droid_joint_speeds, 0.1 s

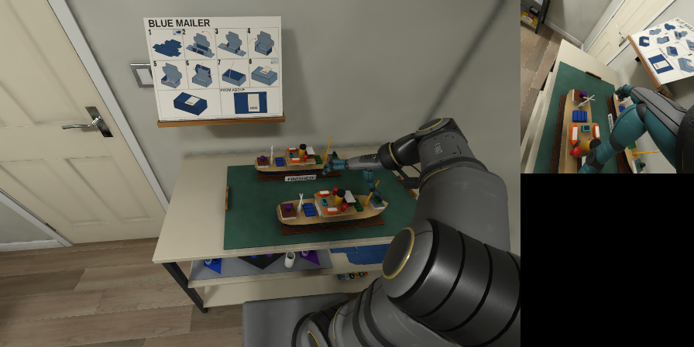R joints -14 -3 -53 102 -143 -83 83, 374 -121 247, 3 3 -100, 60 80 4, 81, tips 13 -31 89, 18 110 89, 3 111 91. Torso joints 468. Base. Head -5 44. Camera 21 152 645, 72 -6 -69, -8 -100 0

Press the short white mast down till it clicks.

[0.04, 0.02, -0.02, -0.02, 0.01, -0.04, -0.04, 0.00, 0.000, 0.000, 0.000, 0.000, 0.000, 0.000, 0.000, 0.000, 0.000, 0.000, 0.000, 0.000, 0.00, 0.00, 0.00]
